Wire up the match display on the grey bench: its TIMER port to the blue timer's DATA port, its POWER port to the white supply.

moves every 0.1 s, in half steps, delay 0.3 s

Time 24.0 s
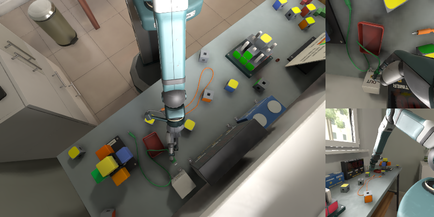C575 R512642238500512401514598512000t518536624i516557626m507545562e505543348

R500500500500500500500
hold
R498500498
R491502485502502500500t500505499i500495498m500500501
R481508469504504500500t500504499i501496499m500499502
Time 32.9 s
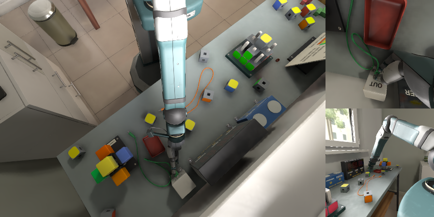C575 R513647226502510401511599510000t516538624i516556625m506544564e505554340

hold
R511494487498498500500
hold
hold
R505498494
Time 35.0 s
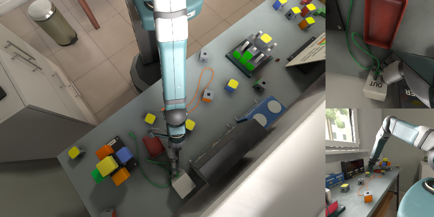C575 R513647225502510401511599510001t515536624i516559626m506545564e505554340

R511488531500498500500t500499500m500500503
R509484535500498500500i500499500m500500502
R504486522m500499503
Ri500499500m500500502
R500502500m500500502
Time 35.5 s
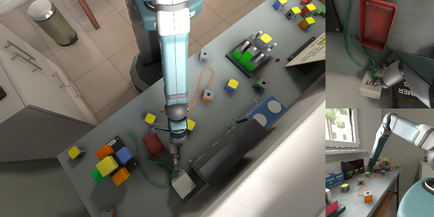C575 R515646231504510401510599510010t515529624i515565625m506543569e506550342

Rm500501502
R500498502500502498500
R498488506503510488500m500501502
R497478512504520480500
R495472516504524474500
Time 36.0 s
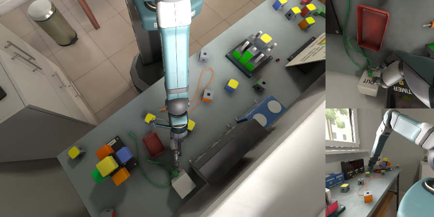C575 R515644233504510401510599510009t515529624i515565625m506542572e506547344

R495472516504524474500
R495472514506524473500
R495476514506524475500
R497486508503514486500
hold
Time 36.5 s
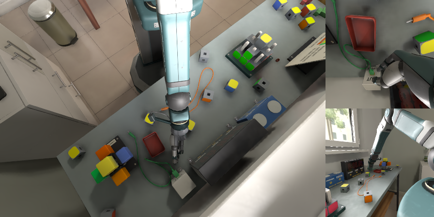C575 R514639237489514402530595510010t515529624i515565625m507543574e506542348

R500500500
R500500500500500500500
hold
R500500500t500496501i499506501
Rt500483503i499519502
Rt500469502i499530501
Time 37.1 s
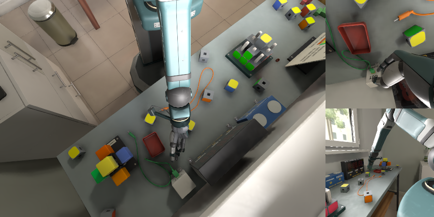C575 R513636239480518404542590508010t515529624i515565625m507543574e505540351

Rt500466499i500531498
Rt500474496i501523496
hold
hold
hold
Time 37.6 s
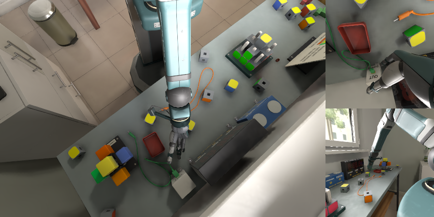C575 R513636239480518404542590508058t515497626i514597626m506543574e505540351

R497490506501512488500t501505501i500494501
R493478513502522478500t501511501i500489501
R491474517504526474500t501514501i500487501
R491476515504526474500t500512497i500487493
R489480515504526474500t500511492i500487487
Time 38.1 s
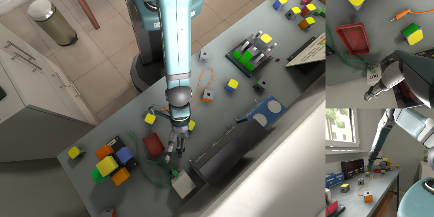C575 R512634240476520405548587506066t515491624i515601625m506543574e505539352

R487480515502526474500t500513483i501488483
R487480515502526474500t500510485i501490488
R487482513502526474500t500511490i501490495
R485484513502526476500t501511496i501490499
R483484515502526476500t501510499i500495500
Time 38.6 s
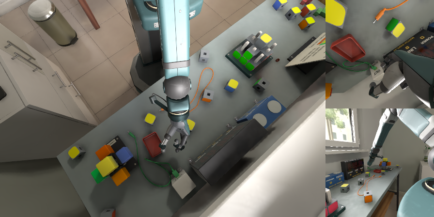C575 R509629244460531414569572493033t516513613i516579610m506543574e504534357

R481484516500526474500t501508499i501495500
R481486514500526474500t500499499i501497499
R481488514500526474500t500497500i500497500
R481488516500526476500t500499500i500499500
R479488516500526476500t501503500
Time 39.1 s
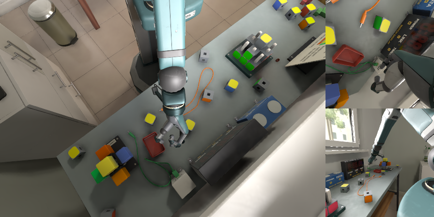C575 R504625249448543426581554475014t517527606i517568608m506543574e502530362

R477490514498526474500t500503500
R475492514498526474500t500506498i501493498m500500499
R475492514498526474500t500501500i500500501m500500501
R475492514498526474500i500501500
R473494514498526474500t500499501m500500501
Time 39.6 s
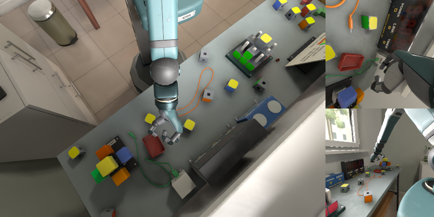C575 R498622254443556439582533454013t517527606i517566608m506543574e500527366

R475496514498526476500
R475498512498526476500
R475500510498526474500
R475502510498526474500
R475502510498526474500
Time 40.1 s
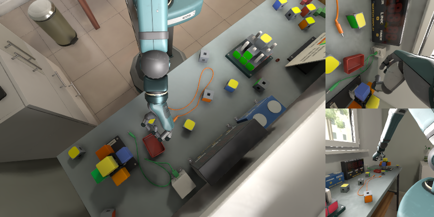C575 R491621258445568452574513434012t517528606i518566607m507543575e497525370

R475504510500526474500
R475506508500526476500
R475506508498526476500
R477508508498526474500
R476510506500526474500
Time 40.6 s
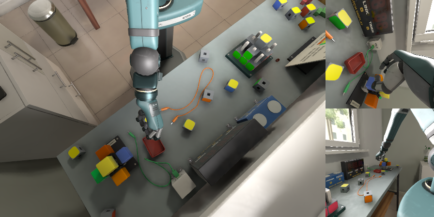C575 R485622261453581465555496417012t517528606i518566607m507543575e495524371

R474512506500526476500
R476514504500526476500
R476516504500526474500
R476516504500526474500
R476518504500526476500
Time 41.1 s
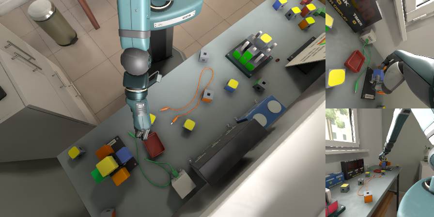C575 R479625263466590474530484406012t517528606i518566607m507543575e493524371

R476520504502526476500
R478520502502528476500
R478522500500528476500
R478524500500528476500
R478524500500528476500
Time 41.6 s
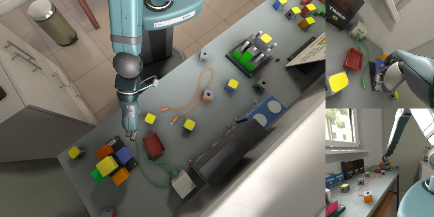C575 R474631265483597481501481402012t517528606i518566607m507543575e490526368

R478524502502528476500
R478524502502528476500
R478526502500528478500
R478526500500528478500
R478524500500528478500
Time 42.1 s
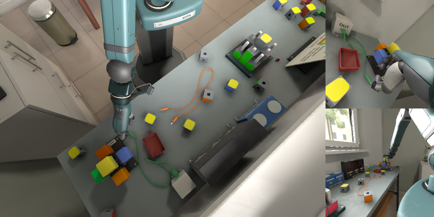C575 R469637265502599484471486405012t517528606i518566607m507543575e487529364

R478526502500528478500
R478526502500528478500
R478524502500526480500
R486514501499516488500
R496506502500506496500
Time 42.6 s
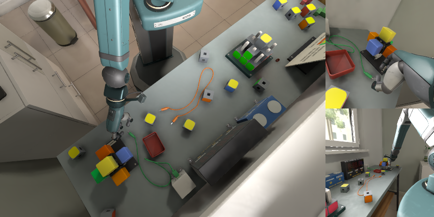C575 R464645265520596481444495417012t517528606i518566607m507543575e483533360

hold
hold
R511514489500496502500
R524530480502492502500
R528538478502492502500
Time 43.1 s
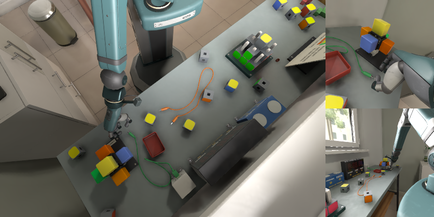C575 R462647265525595479436500423012t517528606i518566607m507543575e482534358

R525540482500492502500t500505500i500496500
R519536486
R511528493500498500500i500496501
R504514498i500495501
Rt500501500
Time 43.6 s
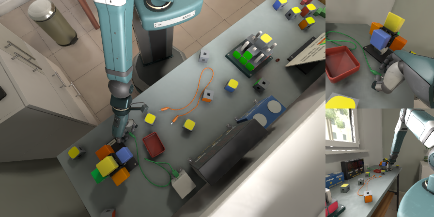C575 R468656261525595482441500419009t517530607i518564607m507543575e482540352

Rt500501500i501495500
Rt500502500i501495500
Rt500499500i500499500
Rt500500499i500499499m500500498
Rm500500497
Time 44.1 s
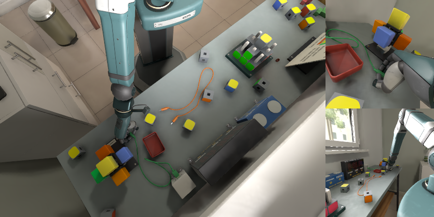C575 R468658260525595482442500419002t518533606i518558608m507543574e482542350

Rt500502499i500498499m500500497
Rt500502500m500500497
hold
R500502502502498502500m500500497
R497500506507488509500
R495498512511478517500
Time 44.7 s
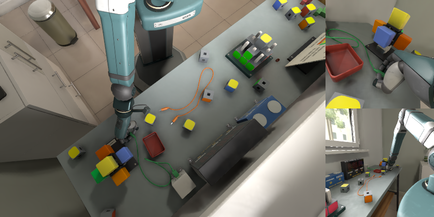C575 R469658260525595482442500419001t518534605i518557607m507543571e483542350

R493498515512474519500
R493500515510474519500
R493500513510474519500
R493498511508472521500
R493500511508472521500
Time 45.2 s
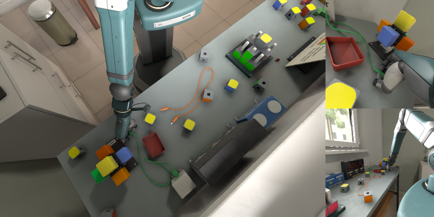C575 R467658262517598491453500412001t518534606i518557608m507543568e482541351

R495500510506472520500
R495498508504472520500
R495500508504472522500
R493500509502472522500
R495500508502472522500
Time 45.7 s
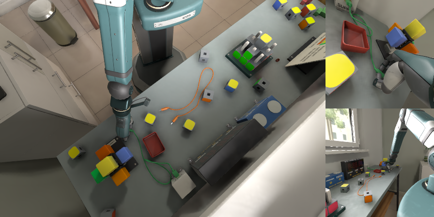C575 R465658266498600500478500402001t518534606i518557608m507543568e482540352

R495500506500474522500
R495500506500474522500
R495500506498474522500
R495500506496474524500
R493500507496474524500
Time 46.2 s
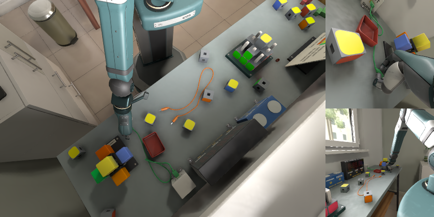C575 R462658268477597498505499400001t518534606i518557608m507543568e483539353

R492500505494476525500
R492500503492478525500
R494500502490478525500
R494500502490480527500
R492502503488480527500
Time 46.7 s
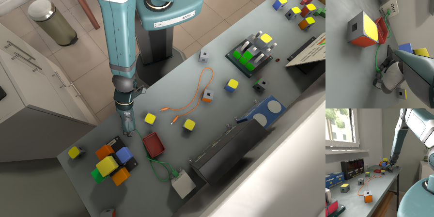C575 R460657269457589487529500404001t518534606i518557608m507543568e483538354

R492502501486482527500
R492500501486484525500
R496500500491492515500
hold
R500502500500500502500
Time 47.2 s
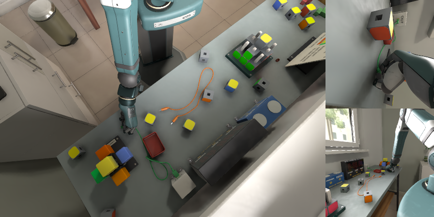C575 R457657269440574468547500412001t518534606i518557608m507543568e483539353

hold
R500500500500500500500
R500496500t501502499
R502478500t501504498i501496499m500501498
R506456500502498502500m500500497
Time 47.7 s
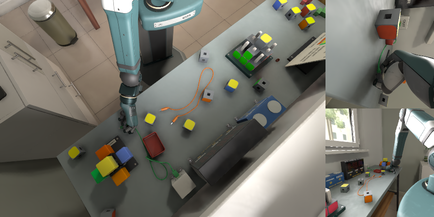C575 R457657269437568463551500414001t517534606i518557608m507543568e483540352

R516436499505492508500t500504499i501495498m500500497
R528422498507486511500t500504499i501495498m500500497
R540412499509480515500t499502502i500498501m499500509
R548410498511476517500
R552416498512474519500t500502502
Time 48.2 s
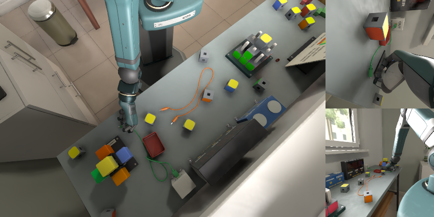C575 R458648268436567462553502415000t518538604i519553606m507544566e485534357

R544436498509478515500t500504500
R522470498505488508500t500503498i500497498m501500500
Rt500501499i500497499m500500497
hold
R498504500500502498500i500498499m500500498
